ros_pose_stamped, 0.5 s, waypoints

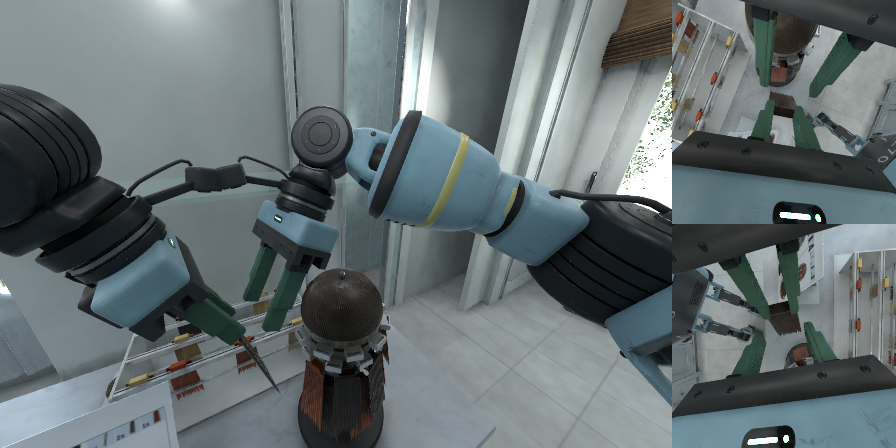R 444 66 409, -28 39 -88, 82 57 0, 55. L 420 102 408, 27 -39 -88, -82 -57 0, 27. Base. Camera 212 -7 597, 94 -7 -34, -7 -100 0
right_pose: {position: {x: 0.4439, y: 0.0662, z: 0.4090}, orientation: {x: -0.447, y: -0.859, z: -0.114, w: 0.221}}
right_gripper: {position: 0.0545}
left_pose: {position: {x: 0.4203, y: 0.1017, z: 0.4077}, orientation: {x: 0.860, y: -0.448, z: 0.216, w: 0.112}}
left_gripper: {position: 0.0268}
base: {forward: 0.0000, left: 0.0000, turn_left: 0.000}

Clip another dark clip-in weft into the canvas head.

right_pose: {position: {x: 0.4325, y: 0.0826, z: 0.3747}, orientation: {x: -0.447, y: -0.859, z: -0.114, w: 0.221}}
left_pose: {position: {x: 0.4198, y: 0.1016, z: 0.4070}, orientation: {x: 0.861, y: -0.447, z: 0.216, w: 0.112}}
left_gripper: {position: 0.0148}
